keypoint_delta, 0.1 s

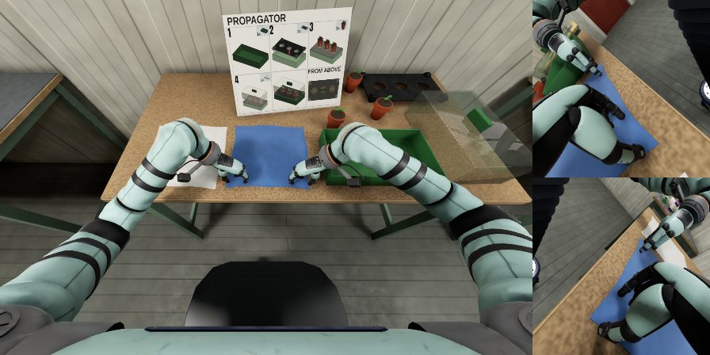R 108 483 255, 0 100 0, -100 0 4, 27, tips 12 12 104, 13 67 105, 5 37 62. L -93 483 261, 0 100 0, -100 0 4, 27, tips 13 -12 104, 13 -66 105, 5 -36 63. Base. Head 0 50. Camera 495, 0 87 49, 100 0 0

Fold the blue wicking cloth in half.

R500502500500500500500500500t500500500i500500500m500500500 L500502500504500500495501501t500500500i500499500m501500499 B500500500
